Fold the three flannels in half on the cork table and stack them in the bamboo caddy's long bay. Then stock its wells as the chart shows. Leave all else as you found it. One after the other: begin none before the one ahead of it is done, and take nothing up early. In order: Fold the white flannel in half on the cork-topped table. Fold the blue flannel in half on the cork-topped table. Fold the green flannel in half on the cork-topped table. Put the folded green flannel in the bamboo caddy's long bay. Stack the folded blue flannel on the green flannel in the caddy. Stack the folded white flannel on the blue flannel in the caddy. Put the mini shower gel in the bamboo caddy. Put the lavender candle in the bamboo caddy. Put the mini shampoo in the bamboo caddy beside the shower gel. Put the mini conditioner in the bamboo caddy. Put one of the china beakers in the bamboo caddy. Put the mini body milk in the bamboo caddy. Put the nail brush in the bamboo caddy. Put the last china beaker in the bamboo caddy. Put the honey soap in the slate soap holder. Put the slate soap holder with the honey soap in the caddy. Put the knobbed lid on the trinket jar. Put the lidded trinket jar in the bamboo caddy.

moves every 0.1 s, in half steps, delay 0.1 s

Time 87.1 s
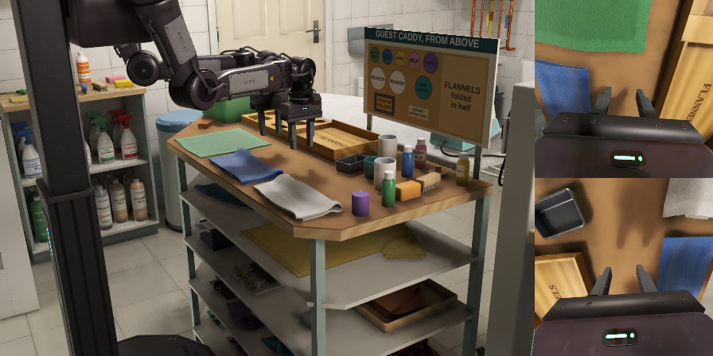C520 R520614634499600500413500451044e456556570 L498614674500600500587500549044e409556653

R500498498
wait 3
B500502500
B500509500
B500520499
B500532499
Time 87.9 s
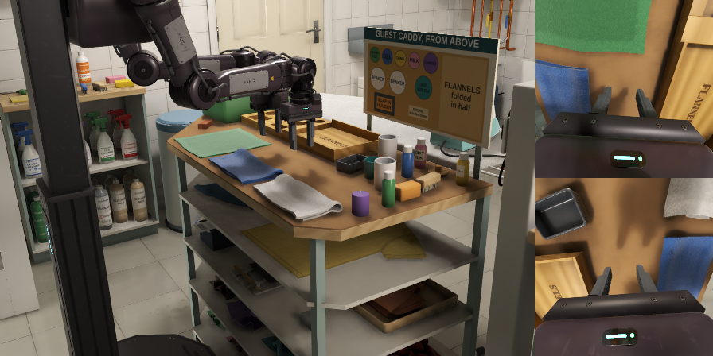C520 R520614635499600501413500451044e455556571 L497614674500600500587500549044e408556655

B500542499
B500549499
B500554498
R498498498 B500557498
B499559498
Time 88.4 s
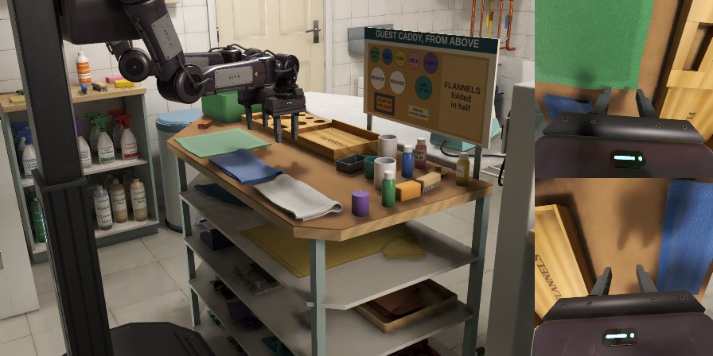C520 R508614656499600500412500452044e444556591 L486614695500600500588500548044e397556675

B499559499
B500556499
B500551498
B500545498
B500537499
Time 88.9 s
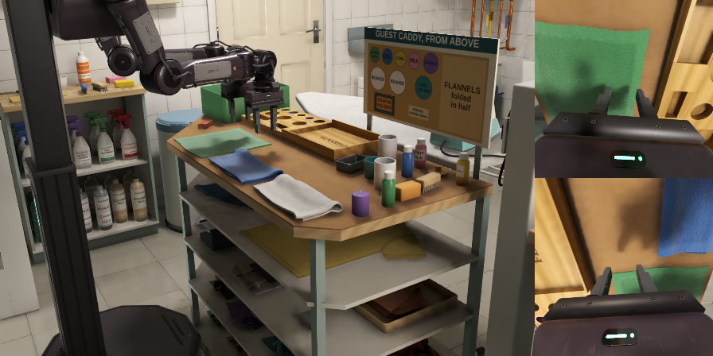C520 R491614684500600500412500452044e425556622 L469614724500600499588500548044e379556706

B500528500
B500517500
B500507499
hold
hold
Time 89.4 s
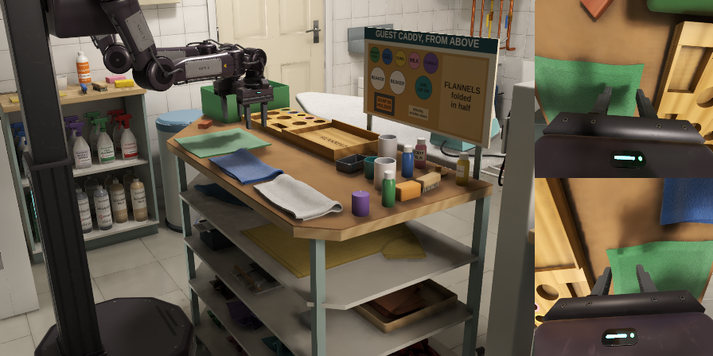C520 R486614693500600500412500453044e421556629 L464614733500600500588500547044e376556714

hold
hold
hold
R496502502 L496502502
R496508502 L498508502
